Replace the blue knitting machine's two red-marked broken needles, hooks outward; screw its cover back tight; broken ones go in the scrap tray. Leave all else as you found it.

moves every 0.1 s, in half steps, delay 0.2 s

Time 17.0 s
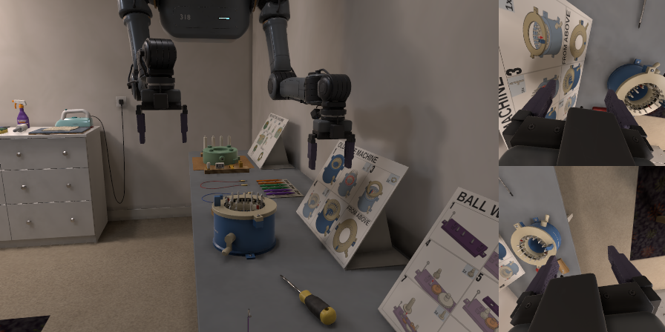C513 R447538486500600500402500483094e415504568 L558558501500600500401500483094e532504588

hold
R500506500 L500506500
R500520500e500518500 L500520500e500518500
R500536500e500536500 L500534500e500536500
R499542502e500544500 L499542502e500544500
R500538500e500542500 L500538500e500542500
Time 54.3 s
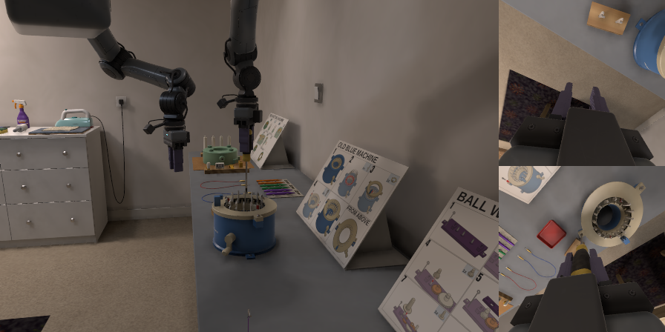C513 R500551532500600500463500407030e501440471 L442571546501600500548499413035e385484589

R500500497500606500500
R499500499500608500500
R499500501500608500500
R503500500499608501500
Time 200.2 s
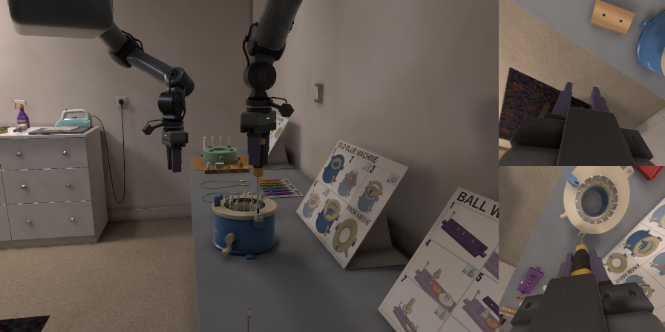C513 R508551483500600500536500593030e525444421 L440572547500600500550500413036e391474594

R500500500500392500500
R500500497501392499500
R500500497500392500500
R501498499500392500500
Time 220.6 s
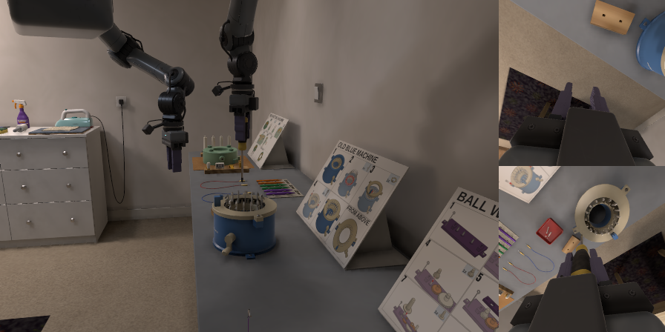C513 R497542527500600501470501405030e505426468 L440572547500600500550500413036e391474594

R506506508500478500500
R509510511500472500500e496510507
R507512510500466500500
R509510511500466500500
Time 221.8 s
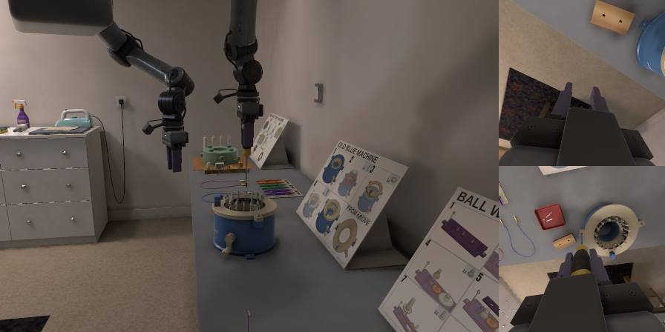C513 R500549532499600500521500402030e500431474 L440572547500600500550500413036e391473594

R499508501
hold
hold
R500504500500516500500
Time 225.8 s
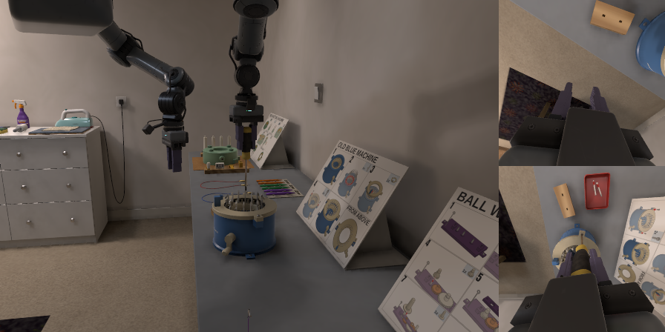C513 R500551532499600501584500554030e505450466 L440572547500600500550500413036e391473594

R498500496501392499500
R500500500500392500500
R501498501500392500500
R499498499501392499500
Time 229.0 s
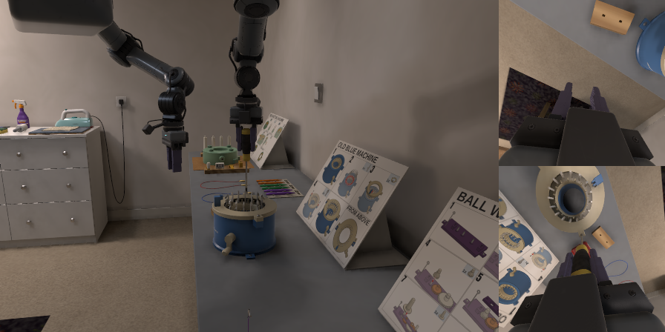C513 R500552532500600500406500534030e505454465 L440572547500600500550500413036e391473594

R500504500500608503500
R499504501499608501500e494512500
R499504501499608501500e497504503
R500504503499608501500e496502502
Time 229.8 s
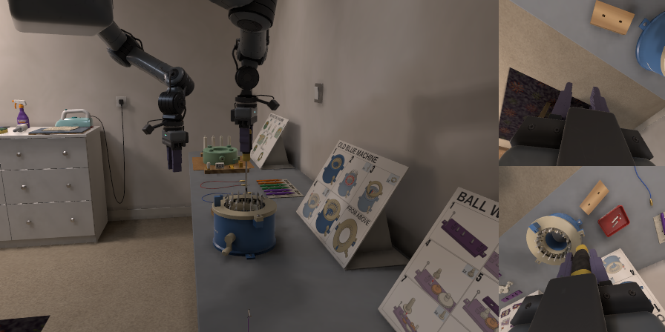C513 R500552532500600500540499591030e504459464 L441572547500600500550500413036e391473594

R499504499500608500500e500500503
R500504500500610500500e500500500
R501504501499610501500e496504502
R501504501499608501500e497504500
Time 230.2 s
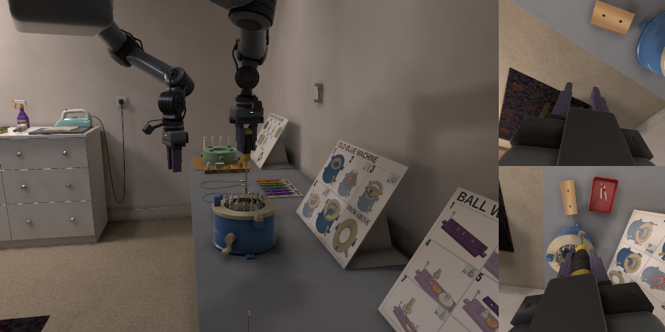C513 R500552532500600501594500533030e504458464 L440572547500600500550500413036e391473594

R500502500500598500500e501500496
R501498499501546501500e507486498
R500492500500486500500
R499490501500438500500
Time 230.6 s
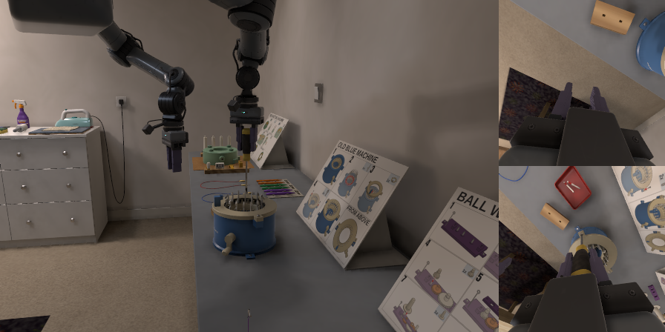C513 R500552533500600500593500463030e504458464 L440572547500600500550500413036e391473594

R497494500501408499500
R497498497501396499500
R500500500500392500500e500466511
R500500500500392500500
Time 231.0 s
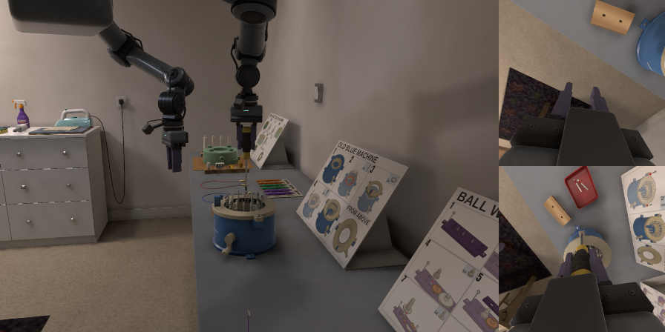C513 R500551532500600501599500515030e505453465 L440572547500600500550500413036e391473594

R500498500500392500500
R497500497501392499500
R499500499501392499500
R501500499500392500500
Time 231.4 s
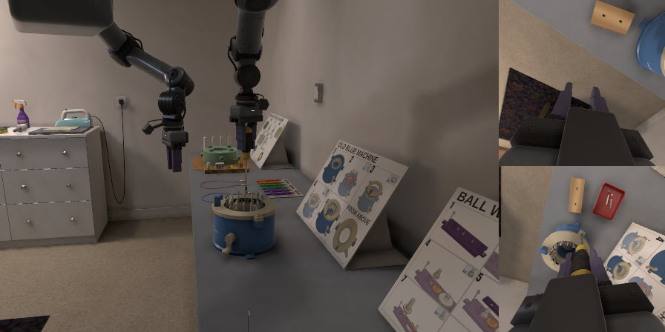C513 R500551532499600500555500583030e505446467 L440572547500600500550500413036e391473594

R501498499500392500500
R500498497501392499500
R500500497501392499500e496478507
R500500500500392500500e497496503
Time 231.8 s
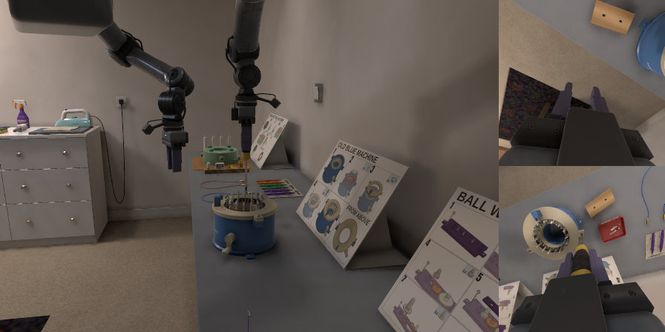C513 R500551532499600500475500597030e504439470 L440572547500600500550500413036e391474594

R503498500500392500500e500500500
R501500499501392499500e501496501
R501500499501392499500e501498499
R500500500500392500500e500502500
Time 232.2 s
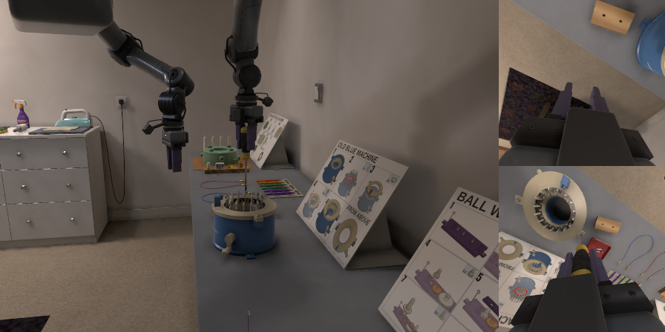C513 R500550532499600500411499546030e504438470 L440572547500600500550500413036e391473594

R501498501500392500500e499498501
R503498503500392500500e499502499
R503500503500392500500e499504499
R503502500500390500500e500504497
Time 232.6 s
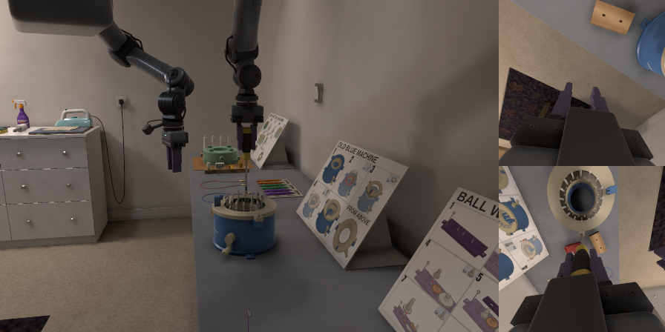C513 R500550532500600500406500465030e503438470 L440572547500600500550500413036e391473594

R499500499501396499500e504504496
R500506500501422499500
R501512501500450500500
R500508500500476500500
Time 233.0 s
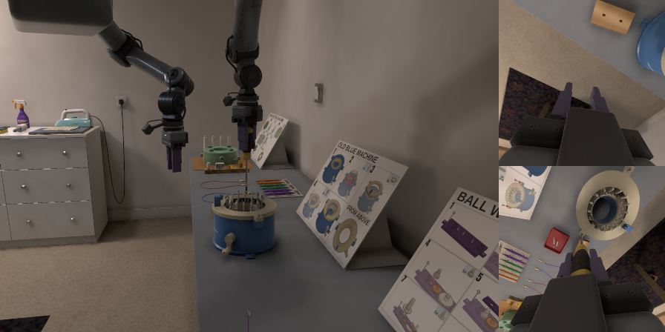C513 R500551532500600501459501409030e503439470 L440572547500600500550500413036e391473594

R500506500500494500500
hold
hold
R499506499500546500500
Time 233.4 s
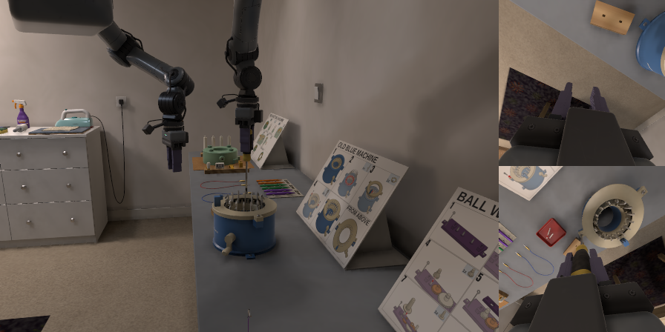C513 R500552532499600500474500403030e503438471 L440572547500600500550500413036e391473594

R499506499500592500500
R499506499500606500500
R499506499500608500500
R500506497501608501500
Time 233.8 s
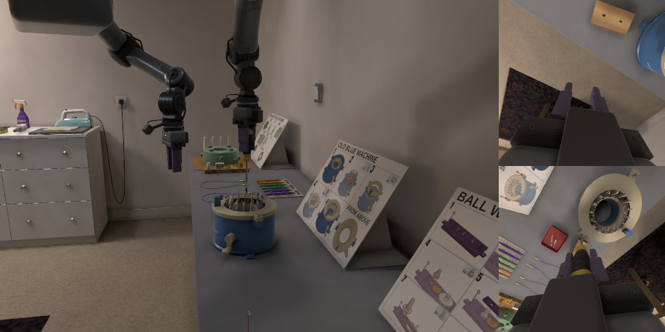C513 R500552532500600500436500423030e504443469 L440572547500600500550500413036e391473594

R500506497501608501500
R499506499500610500500
R497504497500610500500
R497504500500608500500
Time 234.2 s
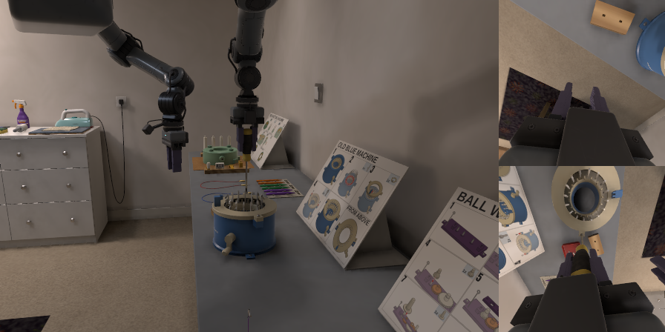C513 R500552532499600500400499494030e505450466 L440572547500600500550500413036e391473594

R501504499500608503500
R501504499500608503500
R497504500500608500500
R496504502499608499500e494516497
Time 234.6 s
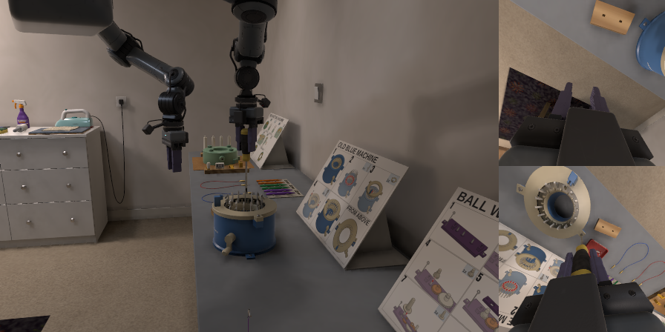C513 R500552532499600501428499569030e505457464 L440572547500600500550500413036e391473594

R499504501499608501500e496510499
R503504500500608503500e500502500
R497504500500610500500e500494503
R499504499500610500500
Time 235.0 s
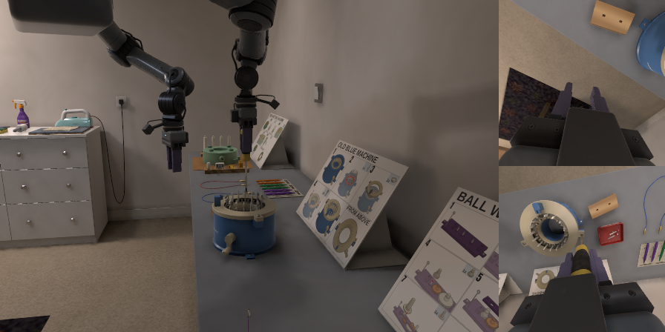C513 R500552532500600500501500600030e504459464 L440572547500600500550500413036e391473594

R499504501500608500500e497504503
R503504500500608503500e500500500
R501504501499608501500e497500500
R500504500500608500500e500500500
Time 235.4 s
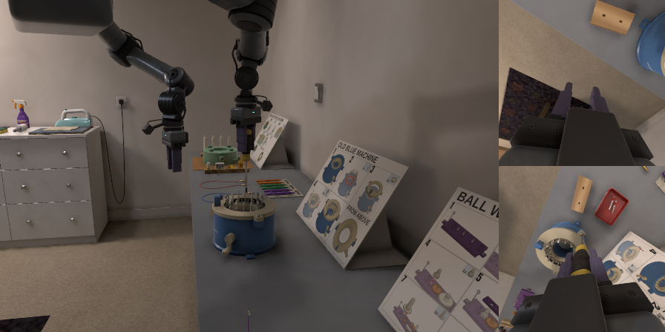C513 R500552533500600500574500568030e504459464 L441572547500600500550500413036e391473594

R500504500500608500500e500504497
R501504499501608501500e503504497
R503504497501598501500
R500498500500546500500
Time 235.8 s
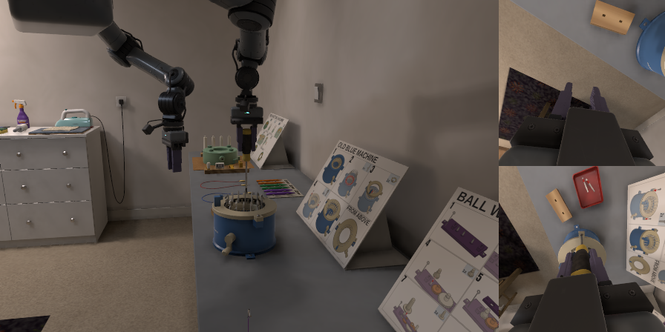C513 R500552533500600500600500493030e504459464 L440572547500600500550500413036e391473594

R500492500500488500500
R499490501500438500500e506474503
R500496500500406500500e504466510
R499498501500394500500
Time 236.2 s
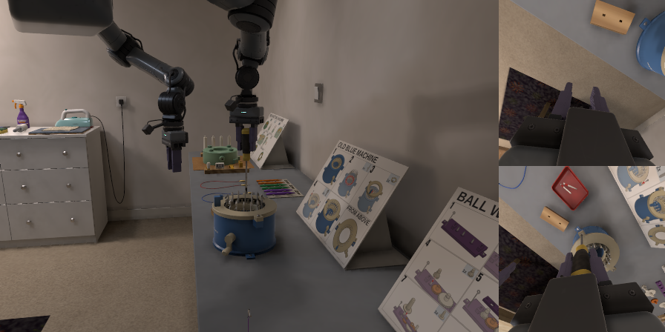C513 R500551533500600501597501476030e505457464 L440572547500600500550500413036e391473594

R497498500500394500500
R497498497501392499500
R497500497501392499500
R501500499500392500500
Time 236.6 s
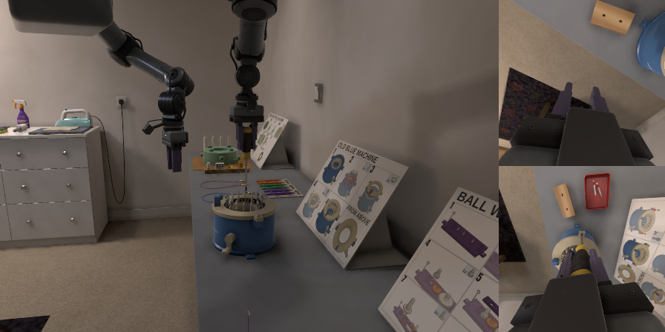C513 R500551533499600500584500553030e505451466 L440572547500600500550500413036e391473594

R501500501500392500500
R499500499501392499500
R498498496501392499500
R501498499500392500500
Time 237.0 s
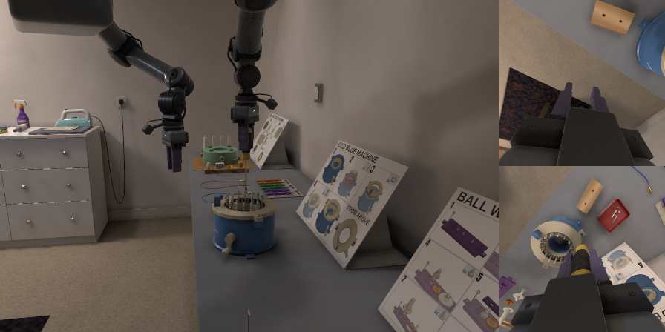C513 R500551532500600500517500599030e505445468 L440572547500600500550500413036e391473594

R501500501500392500500
R501500501500392500500
R500498497501392499500e500486503
R501498499501392499500e503496494
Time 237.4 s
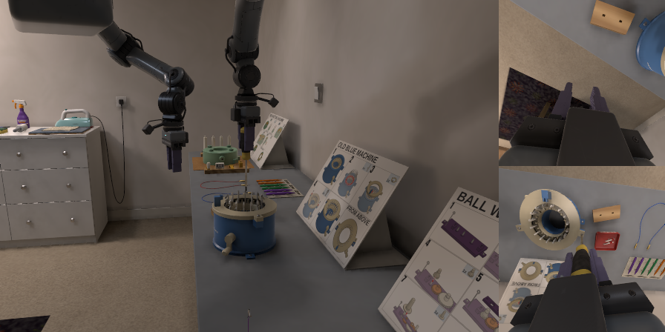C513 R500551532500600500438499578030e503439471 L440572547500600500550500413036e391473594

R504500498500392500500e500498497
R501500501500392500500e499498499
R501500501500392500500e500504497
R501500501500392500500e500504497
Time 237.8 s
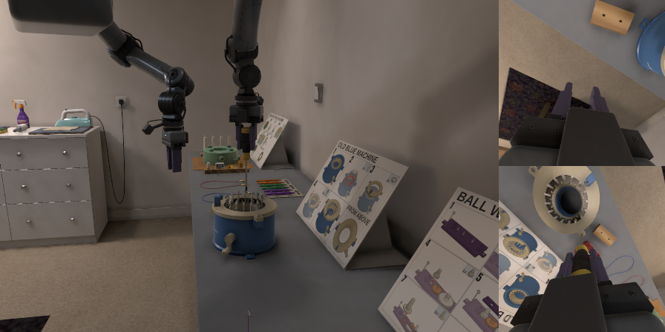C513 R500551532500600500400500506030e504438470 L440572547500600500550500413036e391473594

R504500501500392500500e497496500
R501500501500392500500e497498500
R500500503500396500500e500506497
R501508501500422500500 Le500498500
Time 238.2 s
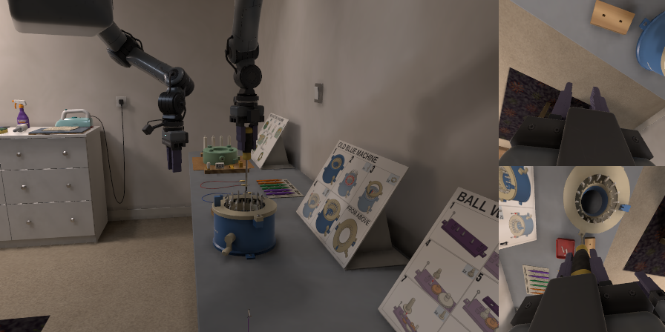C513 R501551532500600500429500430030e503438471 L440572547500600500550500413036e391474594

R501512499500452500500e494502503
R499508499501476499500
hold
hold
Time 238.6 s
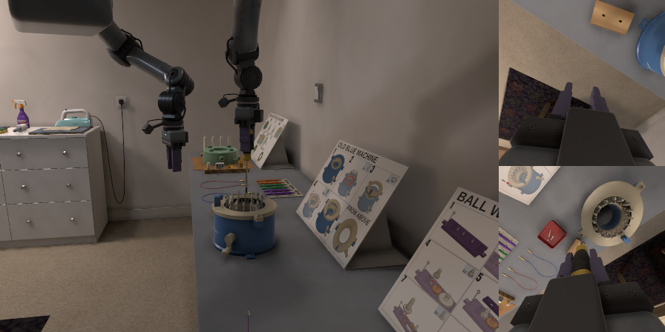C513 R501552532499600500472500404030e503439471 L441572547500600500550500413036e391473594

hold
R500506500499546501500
R500506500499592501500
R497506497500606500500
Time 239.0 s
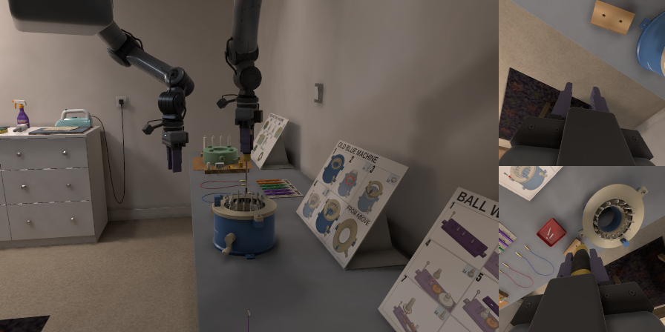C513 R500552532500600500470500405030e503440471 L440572547500600500550500413036e391473594

R498506496501608501500
R498506496501608501500
R496506499500608500500
R500506500499608501500
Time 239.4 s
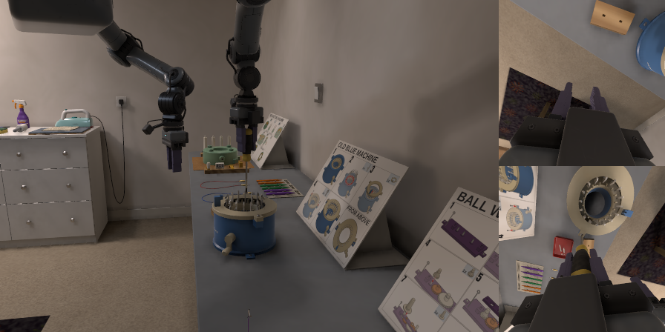C513 R500552532500600500410500456030e505447467 L440572547500600500550500413036e391473594

R501504499500610503500
R500504497501610501500
R497504500500608500500
R499504501499608501500
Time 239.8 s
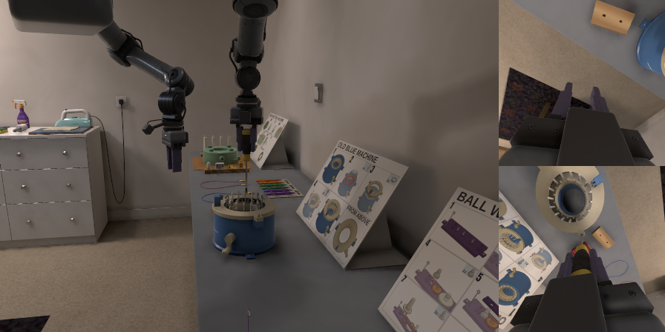C513 R500552532499600501406499535030e505454464 L440572547500600500550500413036e391473594

R497504500500608500500
R497504500500608500500e498514496
R501504499500608503500e501504499
R501504499500608503500e500502503
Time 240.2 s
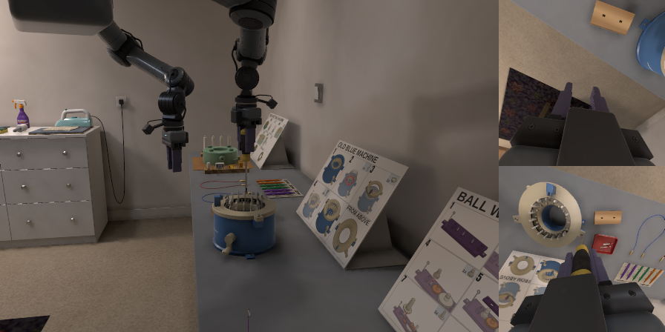C513 R499552532500600501461500592030e504459463 L440572547500600500550500413036e391473594

R497504500500608500500e499502501
R499504504497608500500e493504504
R501504501499608501500e496502504
R500504500500610500500e500502497
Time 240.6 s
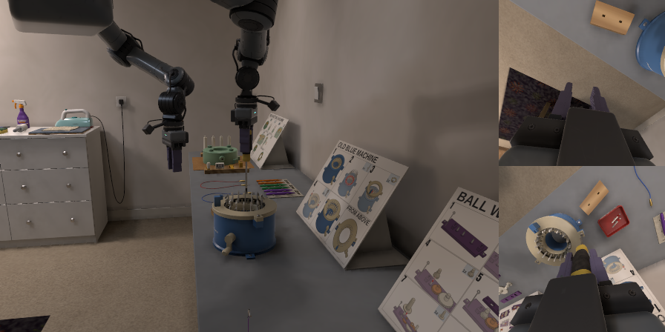C513 R500552532500600501540499591030e504459464 L440572547500600500550500413036e391473594

R500504500500610500500e500502497
R500504500500608500500e500502500
R500504500500608500500e499504499
R500504500500608500500e499504499
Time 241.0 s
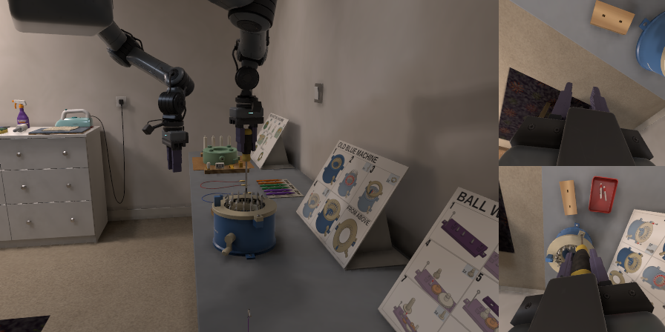C513 R500552533500600500595500533030e504459464 L440572547500600500550500413036e391473594

R504504498500598503500
R500498497501546501500e504500498
R500492500500488500500
R500490500500438500500
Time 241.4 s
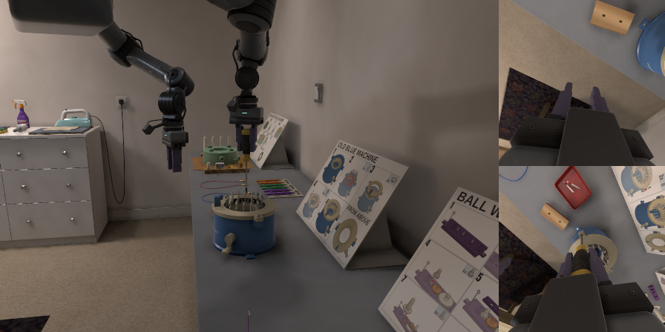C513 R500552533499600500593501462030e504460463 L440572547500600500550500413036e391473594

R499494501500406500500
R500498500500394500500
R497498500501392499500
R499500499501392499500e503468508
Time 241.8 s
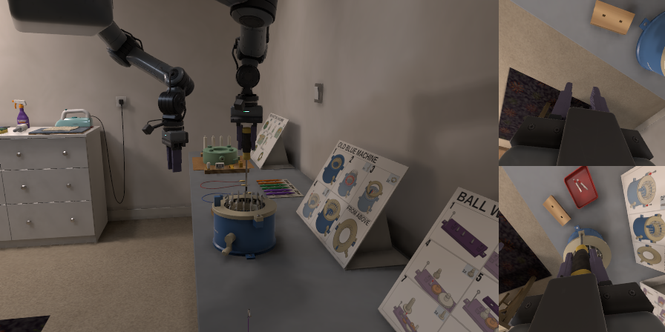C513 R500551532499600500599501515030e505455465 L440572547500600500550500413036e391473594

R500500500500392500500
R500498500500392500500
R497500497501392499500
R497500497501392499500
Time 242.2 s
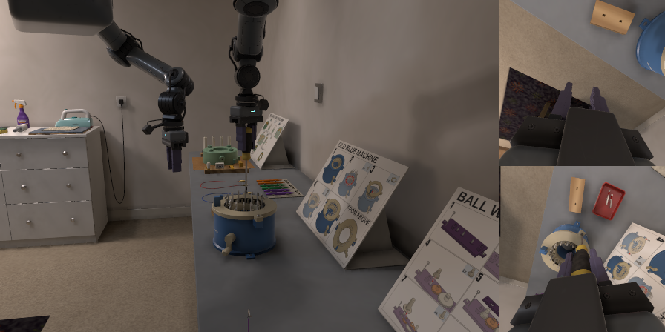C513 R500551532499600500555500583030e505448467 L440572547500600500550500413036e391473594

R501498501500392500500
R501498501500392500500
R500500497501392499500
R501500496501392499500
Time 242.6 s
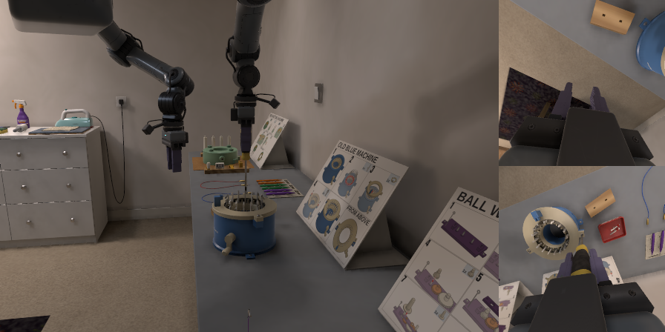C513 R500551532499600500475500597030e504442469 L440572547500600500550500413036e391473594

R503498500500392500500e496486504
R501498501500392500500e500500500
R500500500500394500500e501504496
R503500500500392500500e500500497
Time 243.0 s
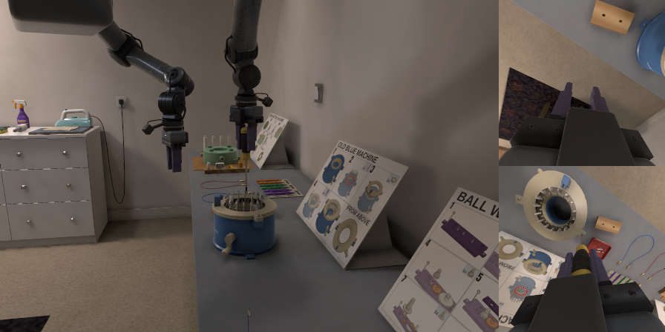C513 R500551532500600500411499546030e503438470 L440572547500600500550500413036e391473594

R504500501500392500500e501496499
R501500499501392499500e501500499 Le501496499
R500498500500392500500e499498499
R502498504500392500500e496500502
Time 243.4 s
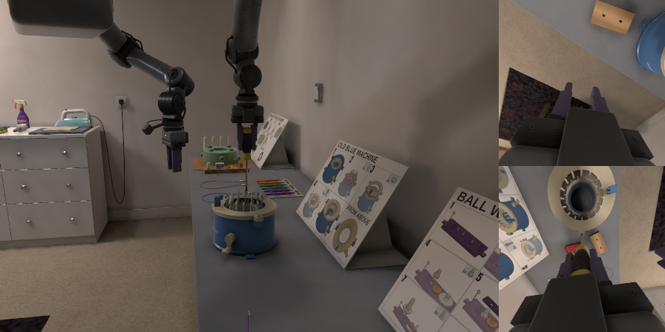C513 R500551532500600500406500465030e504439470 L440572547500600500550500414036e391474594

R500504500500396500500e499506501
R501508501500422500500e501506499
R501514501500450500500e499508501 Le497504500
R500508500500476500500
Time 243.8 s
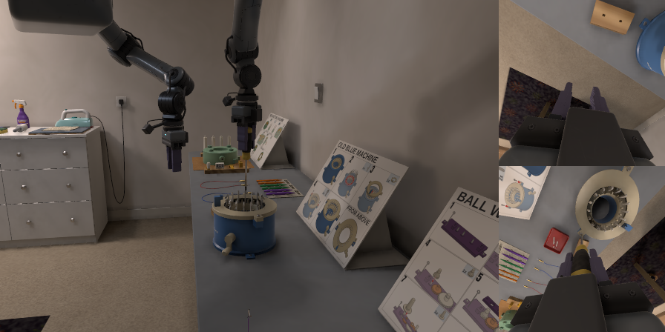C513 R500551532500600500459500409030e503439471 L440572547500600500550500413036e391474594

hold
hold
hold
R499506499500546500500
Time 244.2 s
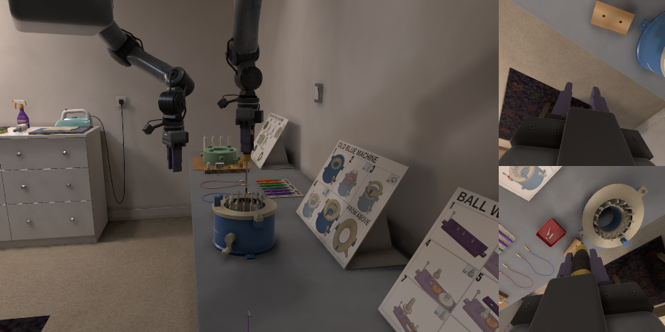C513 R501552532499600500474500403030e503439471 L440572547500600500550500413036e391473594

R498506496500592500500
R497506497500606500500
R498506496501608501500
R498506496501608501500
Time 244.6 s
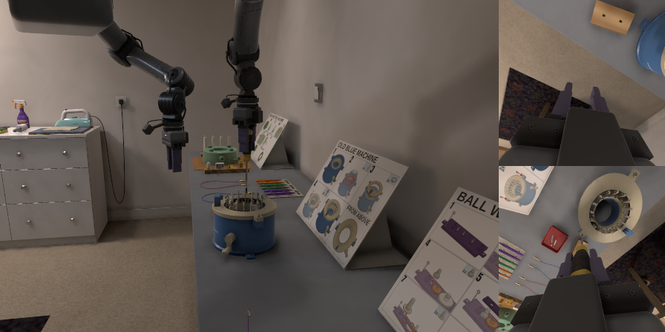C513 R500552532500600500435500424030e504444469 L440572547500600500550500413036e391473594

R500506497500608503500
R497504500499608501500
R497504500499608501500
R496504499500608500500
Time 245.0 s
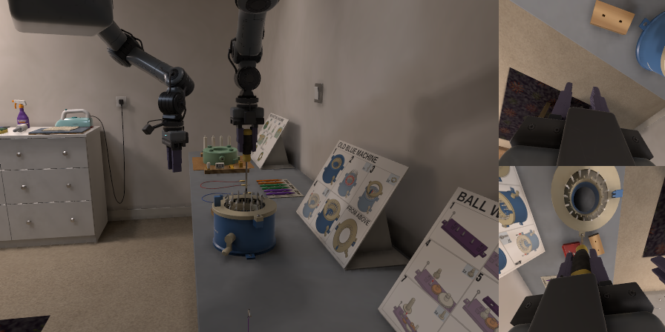C513 R500552532499600501400499495030e505451466 L440572547500600500550500413036e391473594

R497504500500608500500
R500504500500608503500
R501504501500608503500
R497504500500608500500e497512497
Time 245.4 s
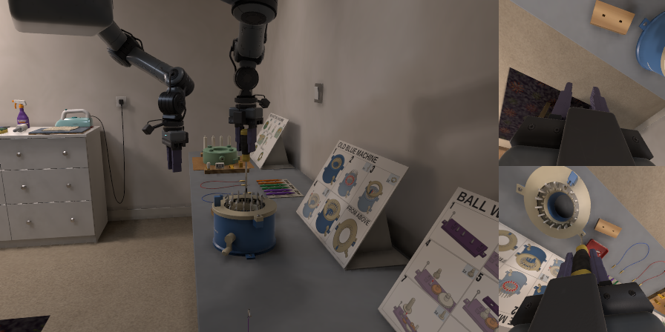C513 R500552532500600500428500569030e505457464 L440572547500600500550500413036e391473594

R497504500500608500500e499504499
R500504500501608501500e500502503
R501504501500608503500e499502501
R500504503499608501500e496502504
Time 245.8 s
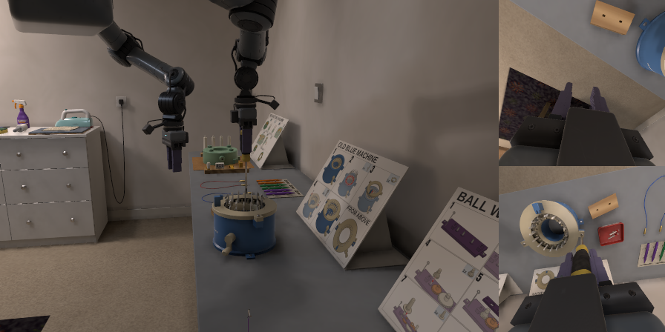C513 R500552532500600501501499600030e504459463 L440572547500600500550500413036e391473594

R500504500500608500500e500500503
R500504500500608500500e501500499
R500504500500608500500e499504499
R500504500500608500500e499502501
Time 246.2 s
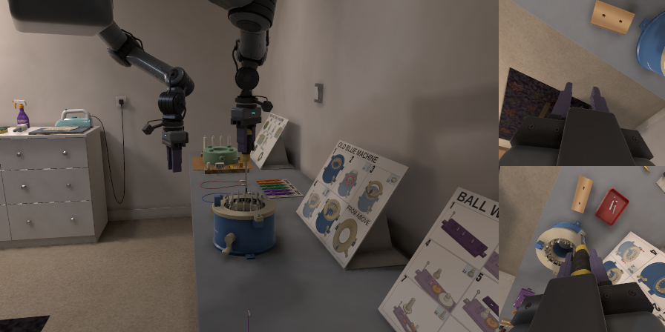C513 R500552532499600501574500568030e504459464 L440572547500600500550500413036e391473594

R500504500500608500500e500502500
R503504500499608501500e499502499
R503502500499598501500e499498501
R501498499500548500500
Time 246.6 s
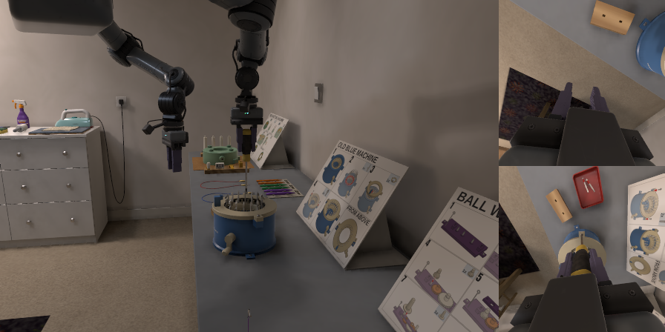C513 R500552533500600500600500493030e504459464 L440572547500600500550500413036e391473594

R500492500500488500500e506478500
R500490500500438500500
R499494501500406500500
R497498500500394500500
